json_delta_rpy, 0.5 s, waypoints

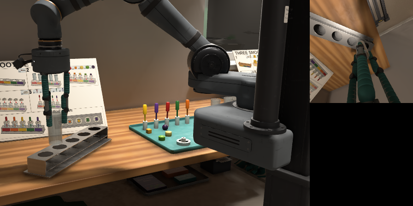R 474 396 149, -1 -1 -100, -100 -6 1, 38. Base. Camera -497 865 445, 73 -64 -23, -65 -76 2

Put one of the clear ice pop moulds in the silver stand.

{"arm": {"position": {"x": -0.3, "y": 18.4, "z": -4.0}, "rotation": {"roll": 0.2, "pitch": -0.2, "yaw": 0.0}, "grip": 0.26}, "base": {"forward": 0.0, "left": -0.1, "turn_left": 0.0}}
